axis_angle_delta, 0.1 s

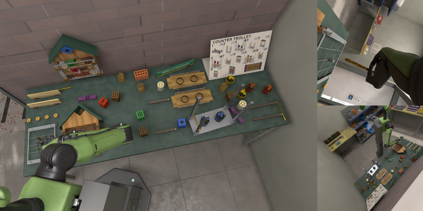R 394 -261 198, 92 -32 -22, 34 94 6, 0, tips 18 37 106, 19 54 108, 7 43 71, -10 35 64. Base. Camera -318 -123 1381, 8 -37 -92, -98 -21 -1

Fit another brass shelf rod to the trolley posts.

position: -3.2 1.6 0.8; rotation: -0.72 -0.53 0.44 7.9; thumb: 0.1 0.3 -0.2; index: 0.0 -0.3 -0.2; middle: 0.0 0.0 0.0; ring: 0.0 0.0 0.0
base: 0.0 0.0 0.0
